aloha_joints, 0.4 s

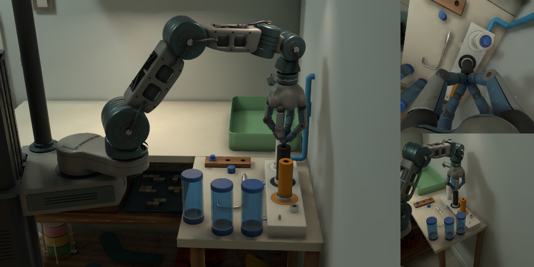R joints 42 -47 31 76 -2 73 43, 631 -65 185, 0 1 -100, 81 -59 -1, 10, tips 0 -15 156, 14 0 156, 0 15 156, -15 0 156. Torso joints 578. Base. Camera 150 -1413 812, 16 90 -40, 98 -19 -3
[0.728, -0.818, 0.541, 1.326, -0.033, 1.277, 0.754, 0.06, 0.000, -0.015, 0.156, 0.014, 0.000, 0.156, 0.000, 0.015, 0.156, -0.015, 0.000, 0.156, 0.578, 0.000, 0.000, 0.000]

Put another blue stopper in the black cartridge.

[0.735, -0.844, 0.543, 1.356, 0.005, 1.240, 0.727, 0.00, 0.000, 0.001, 0.147, -0.008, -0.001, 0.142, -0.001, -0.007, 0.143, 0.008, -0.001, 0.142, 0.578, 0.000, 0.000, 0.000]
